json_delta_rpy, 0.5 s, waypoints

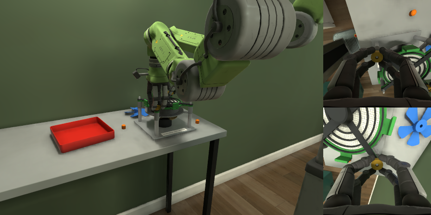R 607 -67 957, 0 0 -100, 98 18 0, 8, tips 18 -12 147, 18 11 147, -18 11 147, -18 -10 147. L 457 109 957, 0 0 -100, 97 -26 0, 8, tips 18 12 147, 18 -12 147, -18 -12 147, -18 11 147. Base. Camera -171 515 1205, 78 -53 -32, -56 -83 2

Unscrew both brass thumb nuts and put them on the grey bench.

{"right": {"position": {"x": -0.2, "y": -0.1, "z": -0.1}, "rotation": {"roll": 0.0, "pitch": 0.1, "yaw": 0.5}, "grip": 0.00, "thumb": {"thumb_x": 0.1, "thumb_y": 7.0, "thumb_z": -2.8}, "index": {"index_x": 0.0, "index_y": -10.4, "index_z": -4.5}, "middle": {"middle_x": 0.0, "middle_y": -10.9, "middle_z": -4.5}, "ring": {"ring_x": 0.0, "ring_y": 9.9, "ring_z": -4.3}}, "left": {"position": {"x": -0.3, "y": 0.0, "z": 0.0}, "rotation": {"roll": 0.1, "pitch": 0.2, "yaw": 0.7}, "grip": 0.00, "thumb": {"thumb_x": 0.0, "thumb_y": -5.6, "thumb_z": -2.5}, "index": {"index_x": 0.0, "index_y": 10.1, "index_z": -3.5}, "middle": {"middle_x": 0.0, "middle_y": 9.3, "middle_z": -3.2}, "ring": {"ring_x": 0.0, "ring_y": -9.4, "ring_z": -3.5}}, "base": {"forward": -0.1, "left": 0.2, "turn_left": 0.0}}
